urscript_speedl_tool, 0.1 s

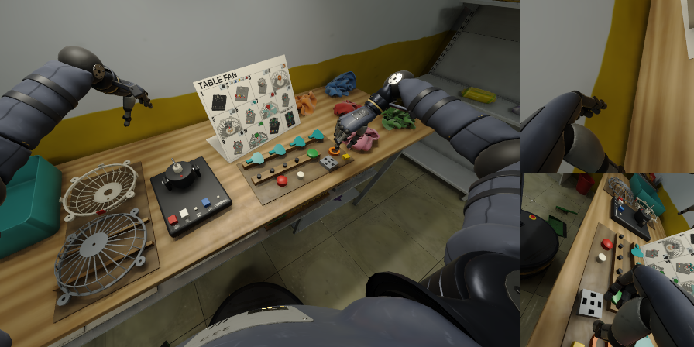R 299 417 470, -1 100 -1, -96 -2 -28, 19, tips 15 23 124, 16 71 125, 6 44 74, -10 40 66, -21 39 60. L -428 335 549, -33 94 7, -22 0 -98, 96, tips 15 12 123, 21 -106 124, 4 -106 125, -13 -107 122, -28 -104 102. Camera 511, 0 77 64, 100 0 0

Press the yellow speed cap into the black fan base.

speedl(in_tool([0.001, -0.091, 0.091, 0.05, 0.02, -0.13]), a=5) # right
rq_move(205) # right
set_thumb([0.000, 0.000, 0.000]) # right
set_index([0.000, 0.000, 0.000]) # right
set_middle([0.000, 0.000, 0.000]) # right
set_ring([0.000, 0.000, 0.000]) # right
set_little([0.000, 0.000, 0.000]) # right
speedl(in_tool([0.000, 0.000, 0.000, 0.00, 0.00, 0.00]), a=5) # left
rq_move(0) # left
set_thumb([0.000, 0.000, 0.000]) # left
set_index([0.000, 0.000, 0.000]) # left
set_middle([0.000, 0.000, 0.000]) # left
set_ring([0.000, 0.000, 0.000]) # left
set_little([0.000, 0.000, 0.000]) # left
